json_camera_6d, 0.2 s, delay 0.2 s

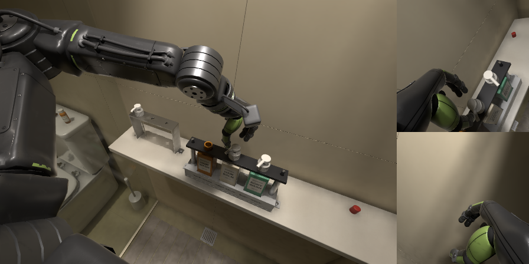R 324 -266 55, 7 52 85, 25 -83 49, 52, tips 15 13 124, 24 81 126, 6 80 125, -10 40 66, -21 39 59. L 97 19 446, -1 72 69, -84 37 -40, 40, tips 15 -19 124, 23 -74 126, 7 -74 126, -10 -41 66, -21 -39 60. Base. Head 25 44. Camera 536, 0 -72 -69
{"right": {"position": [0.324, -0.266, 0.055], "rotation": [-0.966, -0.180, 0.186, 0.250, -0.835, 0.491], "gripper": 0.052, "thumb": [0.015, 0.013, 0.124], "index": [0.024, 0.081, 0.126], "middle": [0.006, 0.080, 0.125], "ring": [-0.010, 0.040, 0.066], "little": [-0.021, 0.039, 0.059]}, "left": {"position": [0.097, 0.019, 0.446], "rotation": [0.548, 0.581, -0.602, -0.836, 0.374, -0.400], "gripper": 0.040, "thumb": [0.015, -0.019, 0.124], "index": [0.023, -0.074, 0.126], "middle": [0.007, -0.074, 0.126], "ring": [-0.010, -0.041, 0.066], "little": [-0.021, -0.039, 0.060]}, "base": [0.000, 0.000, 0.000], "head": [0.432, 0.762]}

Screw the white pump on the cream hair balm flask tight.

{"right": {"position": [0.325, -0.266, 0.055], "rotation": [-0.966, -0.180, 0.186, 0.250, -0.835, 0.490], "gripper": 0.052, "thumb": [0.015, 0.013, 0.124], "index": [0.024, 0.081, 0.126], "middle": [0.006, 0.081, 0.125], "ring": [-0.010, 0.040, 0.066], "little": [-0.022, 0.039, 0.059]}, "left": {"position": [0.096, 0.020, 0.445], "rotation": [0.991, 0.102, -0.088, -0.134, 0.682, -0.719], "gripper": 0.041, "thumb": [0.015, -0.019, 0.124], "index": [0.023, -0.074, 0.126], "middle": [0.007, -0.074, 0.126], "ring": [-0.010, -0.041, 0.066], "little": [-0.021, -0.039, 0.059]}, "base": [0.000, 0.000, 0.000], "head": [0.429, 0.762]}
